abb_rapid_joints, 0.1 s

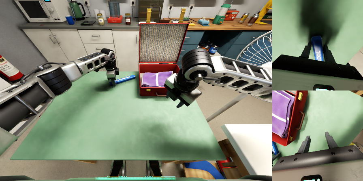R joints 71 47 -72 132 -109 105 134, 351 -168 136, 18 -9 -98, -80 -59 -9, 50. L joints 73 13 -79 41 -107 82 123, 595 156 16, 1 0 -100, 100 9 1, 40. Torso joints 398. Base. Head 0 49. Camera 118 0 468, 66 0 -75, 0 -100 0
T_ROB_R: MoveAbsJ [70.8,46.8,-71.9,132.1,-108.6,105.1,133.8], vmax, fine, tool0;
T_ROB_R: g_MoveTo 50.1;
T_ROB_L: MoveAbsJ [73.1,12.9,-79.0,40.9,-106.5,81.9,122.7], vmax, fine, tool0;
T_ROB_L: g_MoveTo 39.5;
Set_torso [397.8];
Set_base [0.0,0.0,0.0];
Set_head [-0.1,48.6];

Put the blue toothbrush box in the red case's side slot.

T_ROB_L: MoveAbsJ [73.1,12.9,-79.1,41.0,-106.5,81.9,122.8], vmax, fine, tool0;
T_ROB_L: g_MoveTo 32.6;
Set_base [-0.2,0.0,0.0];
